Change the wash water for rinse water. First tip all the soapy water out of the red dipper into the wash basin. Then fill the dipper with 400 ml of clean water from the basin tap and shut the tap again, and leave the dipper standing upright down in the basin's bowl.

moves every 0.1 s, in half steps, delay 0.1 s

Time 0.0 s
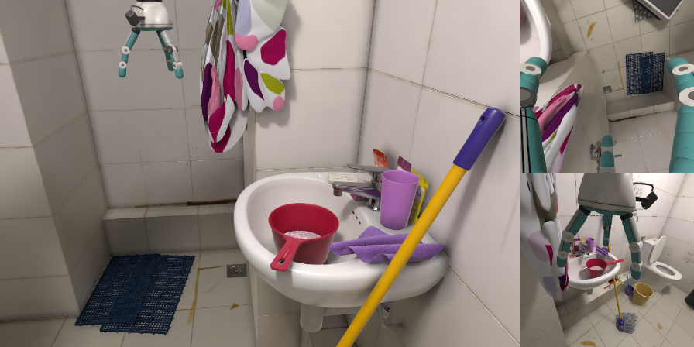C523 R438525472500600500423500564142t500418647i571541647m429541647e418463457

hold
R502500498500504500500t500504500i497498500m503498500
R503500492502508500500t500507500i494497500m506497500
R509500483502518502500t500510500i492495500m508495500
R514500473504530502500t500510500i491495500m509495500
R521500460504544504500t500508500i491495500m509495500
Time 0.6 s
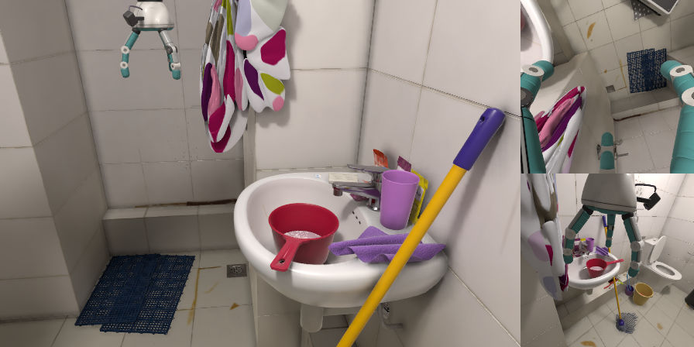C523 R440525469500600502432499573126t500429647i562536647m438536647e419463454

R524500448506558503500t500506500i491495500m509495500
R529498439507568505500t500505500i491495500m509495500
R532498435509576507500t500506500i491495500m509495500
R536498433509578509500t500507500i491495500m509495500
R538498432507580509500t500507500i491494500m509494500
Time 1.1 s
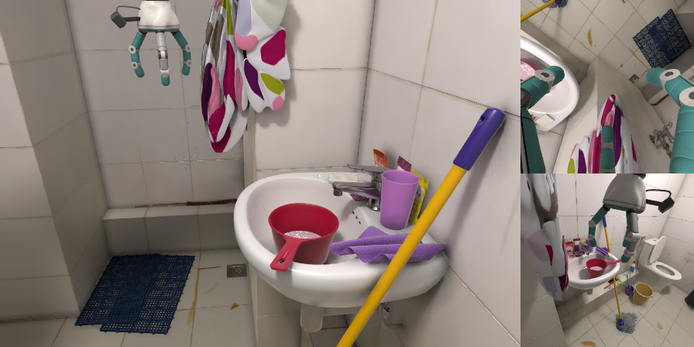C523 R447525454497600510486490598098t500440647i548528647m452528647e426463437

R538498434507580509500t500508500i490494500m510494500
R539498436507580511500t500508500i490494500m510494500
R541496438507580511500t500508500i490494500m510494500
R543496440507580513500t500508500i495498500m505498500
R543496442507580513500t500508500i495498500m505498500
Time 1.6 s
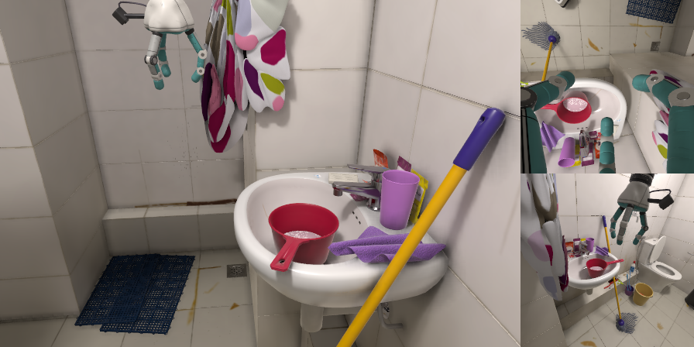C523 R457524438497598518554486583069t500452647i534520647m466520647e435463419

R543496444507580515500t500509500
R546496448507578515500t500505500
R548494452510578517500t500506499
R550494453510578519500t500503499i496497499m504497499
R550494457510578519500t500507498i492495497m508495497
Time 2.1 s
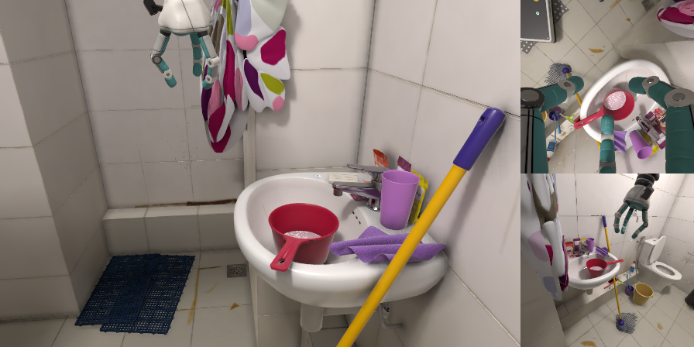C523 R469522425498596528596494527057t500462646i531518647m469518647e445463404

R553494461510578519500t500502501i501500500m499500500
R553494463510578521500t500500501
R555492465510578523500
R557492467512578523500i502501500m498501500
R560492471512576523500
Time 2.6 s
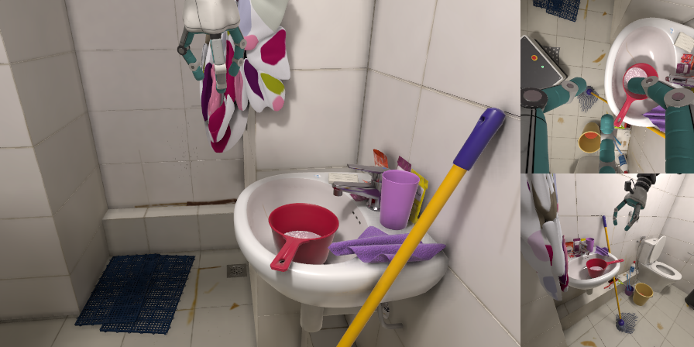C523 R484521416503593537591513460056t500464647i531518647m469518647e457463392

R560492473512576525500
R562492474512576527500
R562490476514576527500
R562490478516574527500
R563490480517574529500
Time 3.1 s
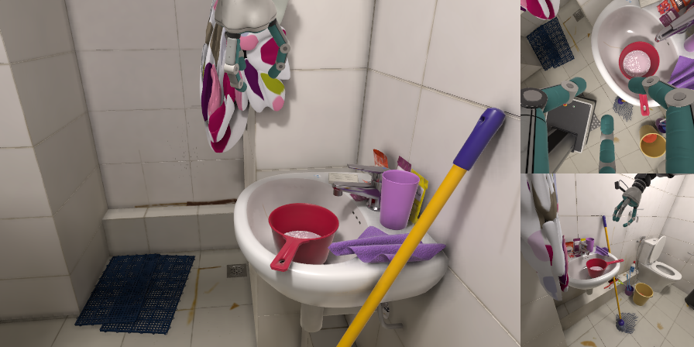C523 R500518410509589545541537417057t500464647i532518646m468518646e469463383

R563490480517572529500
R559492485516566527500
R551492487514556523500
R541492490512546519500
R529494491507534513500
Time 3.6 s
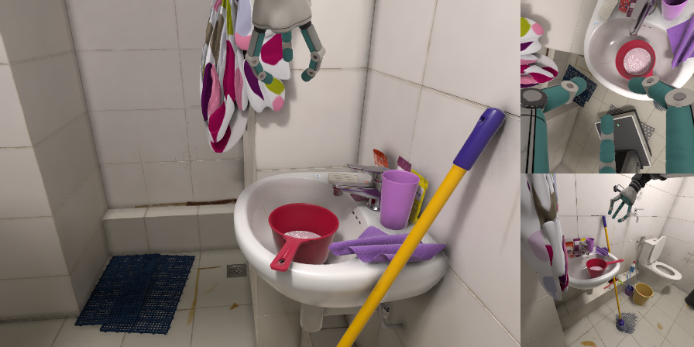C523 R514516406515585550484552416057t500464647i532518646m468518646e480463377

R518496496505522508500
R508498499502510504500
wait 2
R500500500500500500500
R500502500
R500508500e500508498
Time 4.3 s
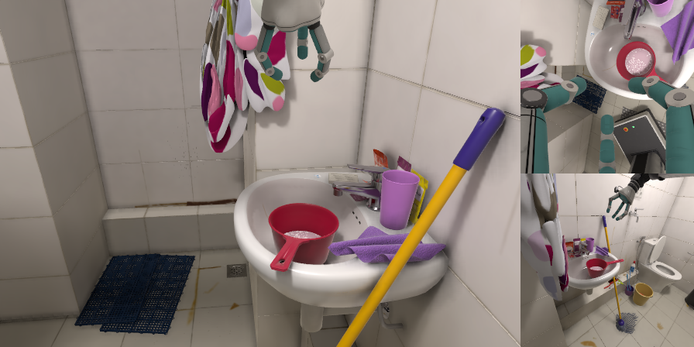C523 R516515405516585550474553419057t500464647i532518646m468518646e481463376

R500518500e500518498
R500526500e500526500
R500534500e500536500
R500542500e500540500
R500550500e500546502
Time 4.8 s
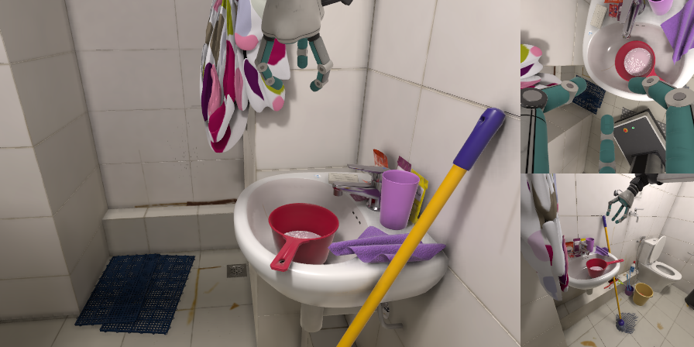C523 R516521405516585550474553419057t500464647i532518646m468518646e481470376

R500558500e503548506
R500560500e503548506
R500558500e500546504
R500556500e500546502
R500554500e500546500
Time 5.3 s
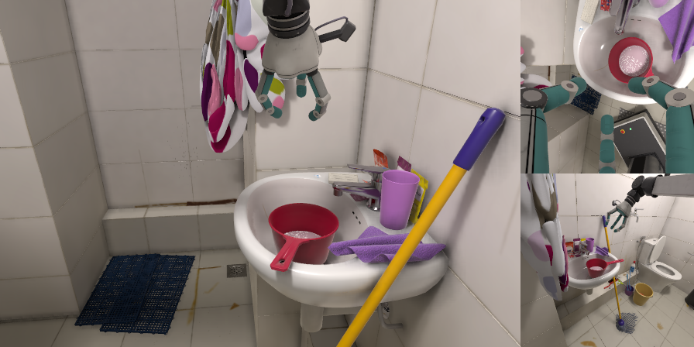C523 R516535405516586549474551418057t500464647i532518646m468518646e481483377

R500554500e500546500
R500554500e500546500
R500558500e500546502
R500558500e500546502
R500554500e500546500
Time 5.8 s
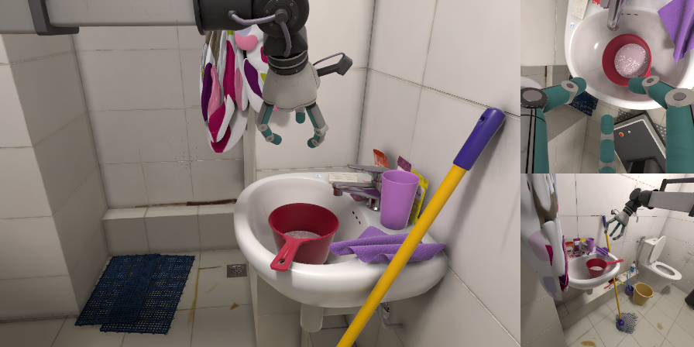C523 R516547405516586549474551418057t500464647i532518646m468518646e482496377

R500554500e500546498
R500554500e500546500
R500554500e500546500
R500554500e500546500
R500556500e500546502
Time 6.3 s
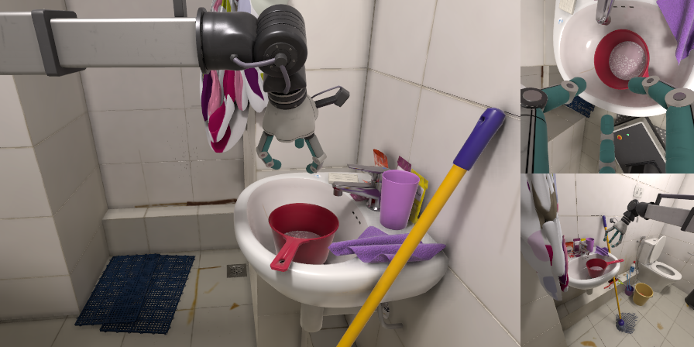C523 R516559405516586549474552419057t500464647i532518646m468518646e481508377

R500556500e500546502
R500556500e500546502
R498554500e500546500
R500556500e500546500
R500554500e500546500
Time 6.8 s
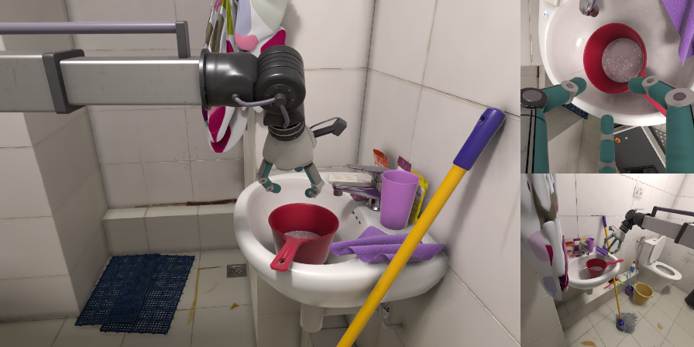C523 R516572405516586549474551418057t500464647i532518646m468518646e481521377

R500554500e500546500
R500554500e500546500
R500554500e500546500
R500550500e500546498
R500542500e497546494
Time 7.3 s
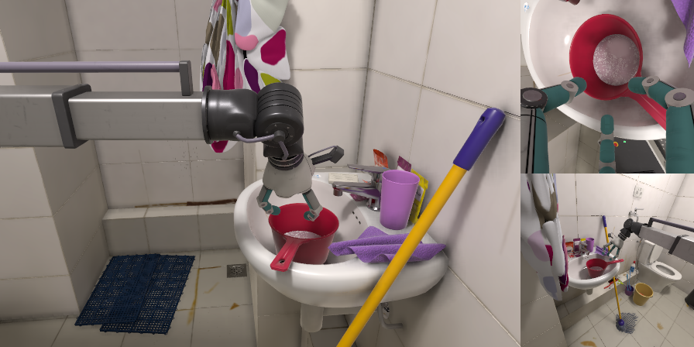C523 R516584405516586549474552419057t500464647i532518646m468518646e481533377

R500532500e498536496
R500520500e500522498
R500508500e500510500
hold
R500500500
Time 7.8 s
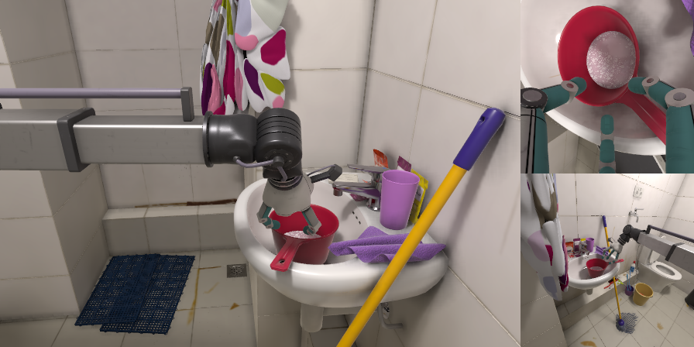C523 R516590405516585550474553419057t500464647i532518646m468518646e481538376

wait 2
R504500496500502500500
R509500489500504500500
R513500485500504500500
R513500487500504500500
hold
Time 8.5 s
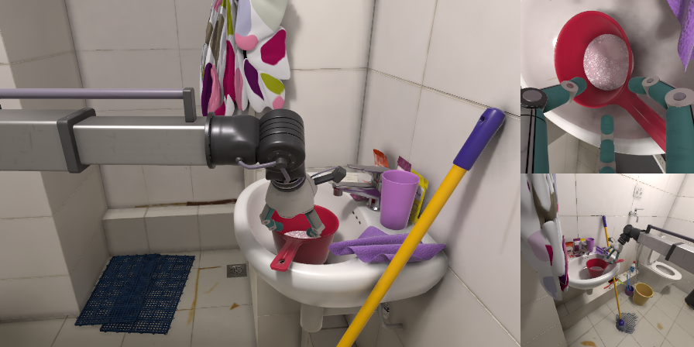C523 R519590403518585550472553420057t500464647i532518646m468518646e483538374

hold
R500500498
hold
hold
hold
R500504500
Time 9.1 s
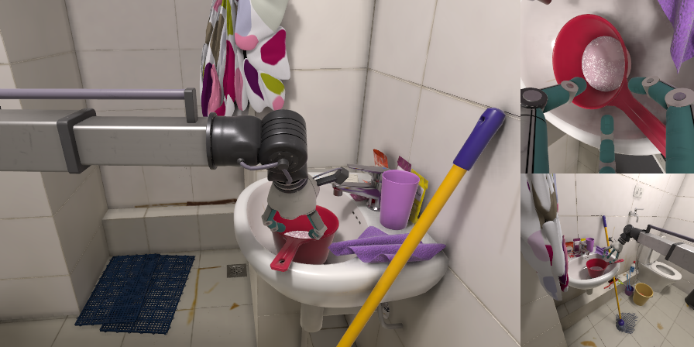C523 R519590402518585550471553420057t500464647i532518646m468518646e483538374

R500518500e500518500
R500536500e500534500
R500550500e500546502
R500554500e500548504
R500548502e500548500
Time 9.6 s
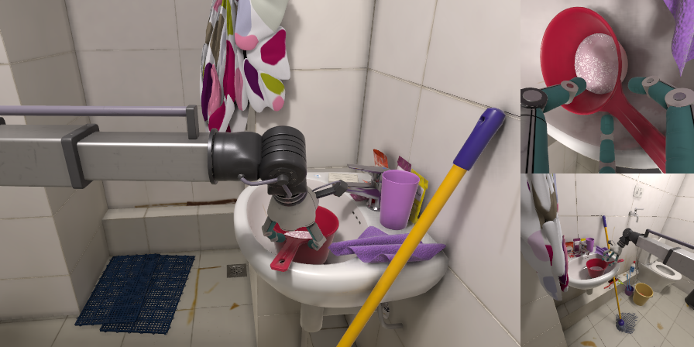C523 R519599402518585549471552420057t500464647i532518646m468518646e483547374

R500536502e500538498
hold
hold
hold
hold
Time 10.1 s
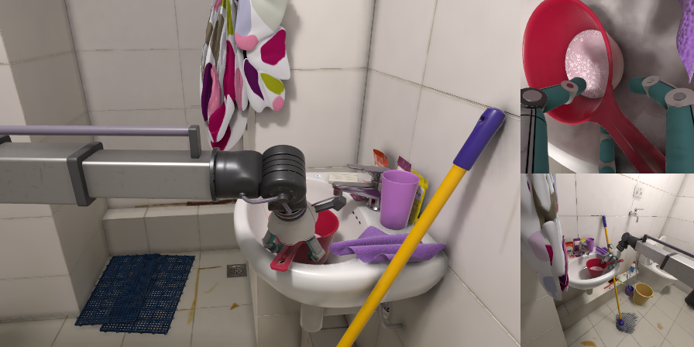C523 R519604403518585550471553420056t500464647i532518646m469517646e483552374

hold
R500500498t500503500i498499500m502500500
R502500496500502500500t500506500i496498500m504498500
Rm504498500
R502500496t500506500i496498500m504498500
Rt500506500i496498500m504498500
Rt500506500i496497500m504498500
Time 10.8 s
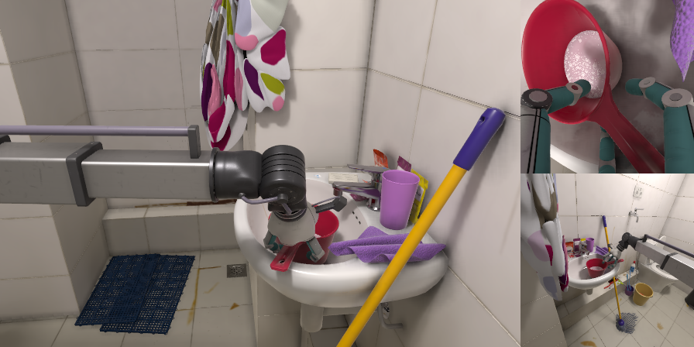C523 R519604402518585549470553420045t500471647i527516646m473515646e483552373

Rt500506500i496497500m504498500
Rt500506500i496497500m504498500
Rt500506500i496498500m504498500
R500500500t500506500i496498500m504498500
Rt500505500i496498500m504498500
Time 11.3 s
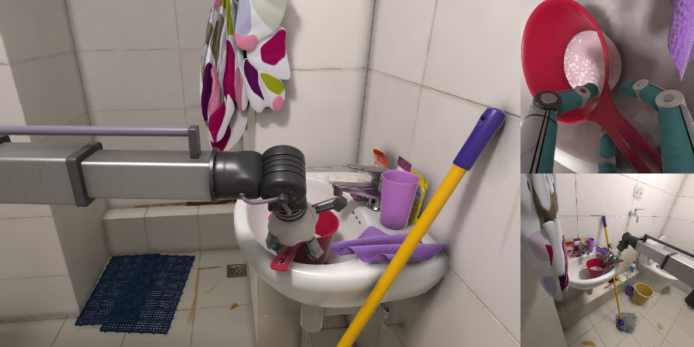C523 R519604402518585549471553420029t500481647i521512646m479512646e483552373

Rt500506500i496498500m504498500
R498500498t500501499i496498500m504498500
Rt500500499i496498500m504498500
R500500498i496498500m504498500
Ri496497500m504497500
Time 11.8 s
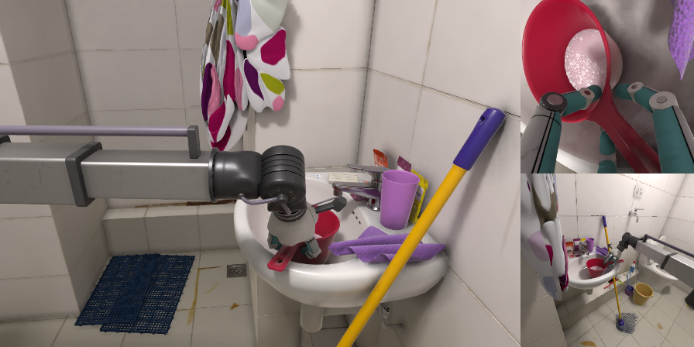C523 R519604402518585550471553420019t500483647i516509647m484509647e483552373

Ri496497500m504497500
Ri496497500m504497500
Ri495498500m505497500
Ri495498500m500500499
R498496500504500498500i495497500m499501499
